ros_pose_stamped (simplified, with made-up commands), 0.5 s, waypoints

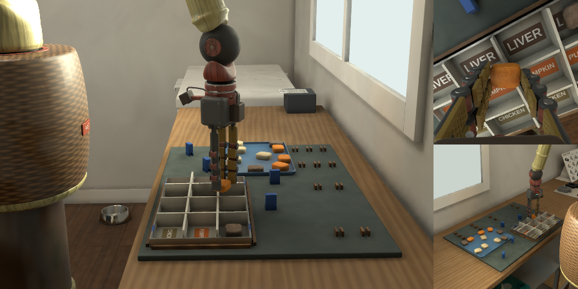R 534 -166 89, -1 1 -100, -38 -92 0, 40. Camera 583 -1284 487, -5 96 -28, 100 5 -2
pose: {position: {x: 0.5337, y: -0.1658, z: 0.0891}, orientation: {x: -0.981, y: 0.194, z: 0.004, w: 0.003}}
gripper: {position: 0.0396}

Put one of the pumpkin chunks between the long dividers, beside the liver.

pose: {position: {x: 0.5035, y: -0.2801, z: 0.0857}, orientation: {x: -1.000, y: 0.015, z: 0.002, w: -0.001}}
gripper: {position: 0.0376}
